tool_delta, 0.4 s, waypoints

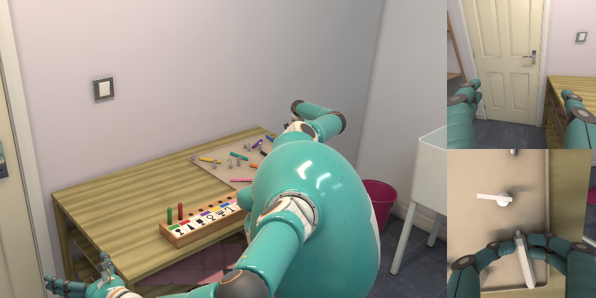R 357 972 1912, 1 100 2, 80 -2 59, 17, tips 0 -17 130, 12 17 131, -12 18 131. L -334 773 872, -74 5 67, 67 6 74, 126, tips 0 75 145, 12 -74 147, -12 -74 147. Base. Camera 977, 1 45 89, 100 -3 0

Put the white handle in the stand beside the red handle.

R500499501501500500494t500502500i500494500m500496500 L500500500 B500500500
